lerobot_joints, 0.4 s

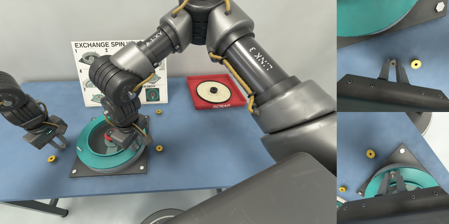R joints 111 1 -109 116 -65 11 -13, 400 -18 69, 0 0 -100, -61 79 0, 16. L joints 104 30 -119 96 -67 9 17, 547 254 15, 0 0 -100, -67 75 0, 17. Torso joints 653. Base. Camera 123 -30 527, 62 -26 -74, -39 -92 0
{"right_j1.pos": 110.9, "right_j2.pos": 1.0, "right_j3.pos": -108.5, "right_j4.pos": 116.2, "right_j5.pos": -64.5, "right_j6.pos": 10.9, "right_j7.pos": -13.4, "right_grip.pos": 15, "left_j1.pos": 103.7, "left_j2.pos": 29.6, "left_j3.pos": -119.1, "left_j4.pos": 96.3, "left_j5.pos": -66.8, "left_j6.pos": 9.4, "left_j7.pos": 17.4, "left_grip.pos": 16, "t1.pos": 653.0, "forward.pos": 0.0, "left.pos": 0.0, "turn_left.pos": 0.0}

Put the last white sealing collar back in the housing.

{"right_j1.pos": 110.8, "right_j2.pos": 1.0, "right_j3.pos": -108.7, "right_j4.pos": 116.2, "right_j5.pos": -64.5, "right_j6.pos": 10.7, "right_j7.pos": -13.5, "right_grip.pos": 26, "left_j1.pos": 105.5, "left_j2.pos": 29.7, "left_j3.pos": -119.0, "left_j4.pos": 96.9, "left_j5.pos": -67.6, "left_j6.pos": 10.8, "left_j7.pos": 17.7, "left_grip.pos": 0, "t1.pos": 653.5, "forward.pos": 0.0, "left.pos": 0.0, "turn_left.pos": 0.0}
